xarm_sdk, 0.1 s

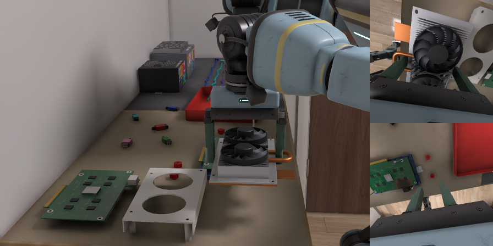R 432 -86 143, 0 0 -100, -12 -99 0, 39. L 467 283 92, 0 0 -100, 99 -11 0, 106. Base. Camera 537 1070 409, 4 -95 -31, -100 -3 -4
right.set_servo_cartesian([432.0, -85.8, 143.3, 179.7, -0.2, -6.8])
right.set_gripper_position(304)
left.set_servo_cartesian([466.9, 283.2, 91.9, 180.0, 0.1, 83.5])
left.set_gripper_position(817)
base.move(0.0, 0.0, 0.0)

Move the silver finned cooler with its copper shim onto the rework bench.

right.set_servo_cartesian([424.1, -49.7, 133.3, 179.9, -0.3, -6.8])
left.set_servo_cartesian([464.5, 323.8, 74.9, 179.9, 0.0, 83.6])
left.set_gripper_position(726)
